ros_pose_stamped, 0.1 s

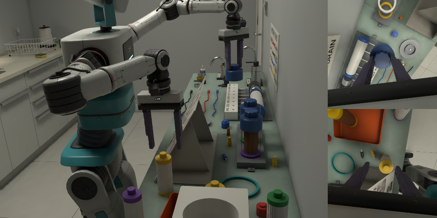R 289 -321 980, 3 -3 -100, -98 19 -4, 76. L 560 301 1067, 0 0 -100, -88 -47 0, 47. Base. Camera 392 -1307 1444, -10 94 -33, 99 8 -7
right_pose: {position: {x: 0.2885, y: -0.3211, z: 0.9801}, orientation: {x: -0.635, y: 0.772, z: -0.023, w: 0.003}}
right_gripper: {position: 0.0758}
left_pose: {position: {x: 0.5602, y: 0.3011, z: 1.0673}, orientation: {x: 0.857, y: -0.515, z: 0.001, w: 0.001}}
left_gripper: {position: 0.0467}
base: {forward: 0.0000, left: 0.0000, turn_left: 0.000}

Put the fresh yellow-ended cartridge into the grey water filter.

right_pose: {position: {x: 0.2780, y: -0.3082, z: 0.9791}, orientation: {x: -0.601, y: 0.799, z: -0.001, w: 0.002}}
left_pose: {position: {x: 0.5601, y: 0.3010, z: 1.0678}, orientation: {x: 0.857, y: -0.515, z: 0.001, w: 0.001}}
left_gripper: {position: 0.0342}
